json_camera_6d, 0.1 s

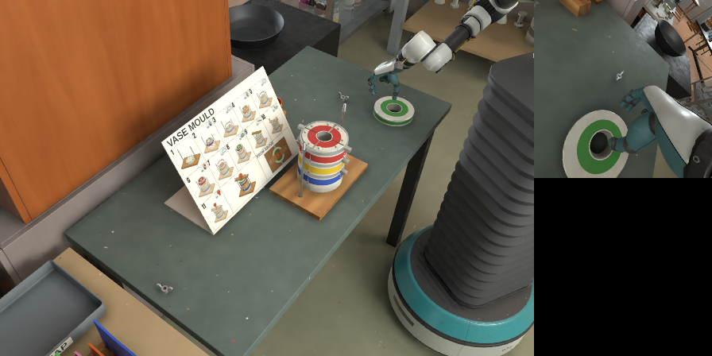R 400 -289 1778, 11 75 66, -79 -34 51, 61, tips 15 9 125, 23 85 125, 6 84 125, -10 40 66, -21 39 60. Base. Camera 1148, 0 -69 -72
{"arm": {"position": [0.400, -0.289, 1.778], "rotation": [-0.607, 0.572, -0.553, -0.788, -0.339, 0.515], "gripper": 0.061, "thumb": [0.015, 0.009, 0.125], "index": [0.023, 0.085, 0.125], "middle": [0.006, 0.084, 0.125], "ring": [-0.010, 0.040, 0.066], "little": [-0.021, 0.039, 0.060]}, "base": [0.000, 0.000, 0.000]}

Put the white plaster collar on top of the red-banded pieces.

{"arm": {"position": [0.401, -0.267, 1.799], "rotation": [-0.606, 0.572, -0.553, -0.789, -0.340, 0.512], "gripper": 0.061, "thumb": [0.015, 0.009, 0.125], "index": [0.023, 0.085, 0.125], "middle": [0.006, 0.084, 0.125], "ring": [-0.009, 0.040, 0.066], "little": [-0.021, 0.039, 0.060]}, "base": [0.000, 0.000, 0.000]}
